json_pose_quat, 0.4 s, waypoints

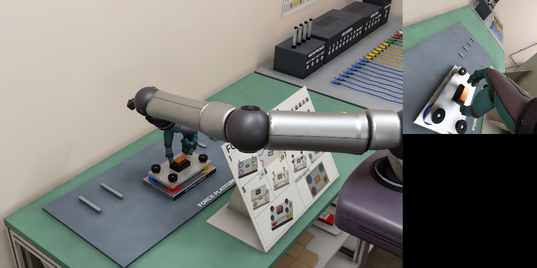R 661 72 95, -13 6 -99, -4 -100 -6, 58, tips 15 10 124, 24 83 125, 6 82 125, -10 40 66, -21 39 60. Base. Camera -165 1018 951, 53 -66 -53, -78 -62 1
{"arm": {"position": [0.661, 0.072, 0.095], "rotation": [0.030, -0.997, 0.020, 0.067], "gripper": 0.058, "thumb": [0.015, 0.010, 0.124], "index": [0.024, 0.083, 0.125], "middle": [0.006, 0.082, 0.125], "ring": [-0.010, 0.040, 0.066], "little": [-0.021, 0.039, 0.060]}, "base": [0.000, 0.000, 0.000]}

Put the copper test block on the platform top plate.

{"arm": {"position": [0.644, 0.073, 0.175], "rotation": [0.029, -0.997, 0.021, 0.067], "middle": [0.007, 0.082, 0.125], "ring": [-0.010, 0.040, 0.065], "little": [-0.021, 0.040, 0.059]}}
